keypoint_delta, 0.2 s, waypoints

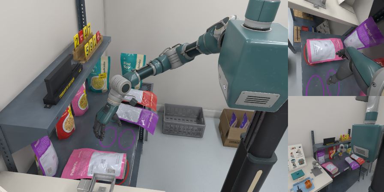R -114 703 769, 12 99 11, -72 16 -68, 94, tips 15 -7 124, 21 102 126, 3 101 125, -13 101 122, -28 100 105. Base. Camera 850, 3 55 84, 100 -5 0

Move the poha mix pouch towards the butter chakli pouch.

R497496455460499526522499490t500500501i500499501m501500500r500499500l500501499 B500500500
